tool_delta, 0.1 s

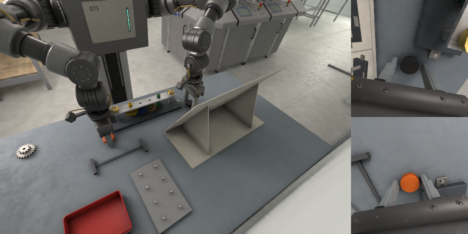R -224 537 401, 0 100 0, -52 0 86, 52. L 102 529 620, -1 100 1, -51 -1 86, 56. Base. Camera 1401, 5 71 70, 100 -6 0

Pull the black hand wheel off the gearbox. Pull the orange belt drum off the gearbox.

R499500500500500500507 L500500500500500500500 B500500500
